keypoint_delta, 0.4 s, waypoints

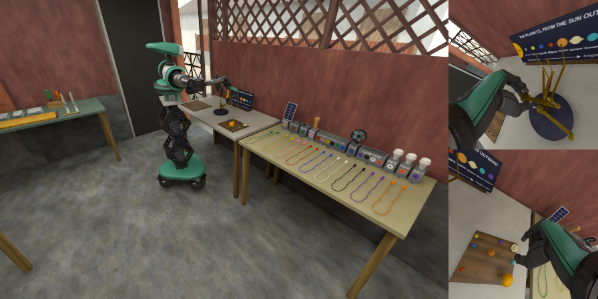R 81 588 1850, 0 100 0, 91 0 42, 20, tips 15 22 125, 15 72 125, 6 43 74, -10 40 66, -21 39 60. L -41 650 2216, 7 100 3, -17 4 -98, 15, tips 14 -32 124, 23 -62 125, 6 -62 125, -10 -42 56, -22 -42 51. Base. Camera 1659, -1 53 85, 100 1 0

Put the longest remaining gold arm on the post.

R500500500496500498504500502t500501500i500500500m500500500r500500500l501500499 L499504495501500517496501487t502482494i499509497m500508497r500499499l501500500 B500500500
